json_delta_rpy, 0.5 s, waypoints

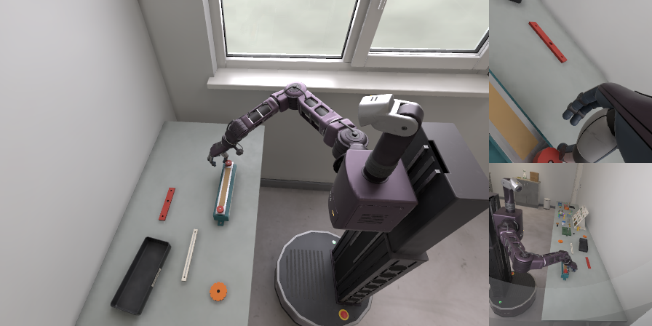R 542 -257 69, 0 0 -100, 98 19 0, 29, tips 7 20 103, 20 61 105, 6 62 105, -8 34 55, -18 33 49. Base. Camera 340 425 942, 8 -62 -78, -100 -9 -4

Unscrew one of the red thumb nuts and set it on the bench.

{"arm": {"position": {"x": -25.3, "y": 6.3, "z": -0.2}, "rotation": {"roll": 0.1, "pitch": 0.0, "yaw": -6.7}, "grip": 0.37, "thumb": {"thumb_x": 7.8, "thumb_y": -2.3, "thumb_z": 1.3}, "index": {"index_x": 0.4, "index_y": 0.2, "index_z": 0.0}, "middle": {"middle_x": 0.0, "middle_y": 0.1, "middle_z": 0.0}, "ring": {"ring_x": 0.0, "ring_y": -0.6, "ring_z": 0.3}, "little": {"little_x": 0.4, "little_y": 0.0, "little_z": 1.6}}, "base": {"forward": 0.0, "left": 0.1, "turn_left": 0.0}}
